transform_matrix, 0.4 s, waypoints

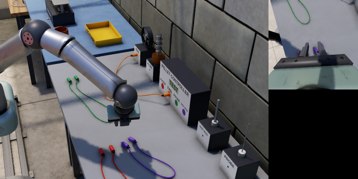R 507 -357 102, 11 48 -87, 98 -21 1, 32. Base. Camera 186 -1316 925, 30 78 -56, 93 -35 1
matrix: 0.180 0.978 0.109 0.507 0.849 -0.210 0.485 -0.357 0.497 0.005 -0.868 0.102; gripper: 0.032
base: 0.000 0.000 0.000

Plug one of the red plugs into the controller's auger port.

matrix: -0.030 0.999 -0.019 0.460 0.866 0.036 0.500 -0.394 0.500 -0.001 -0.866 0.077
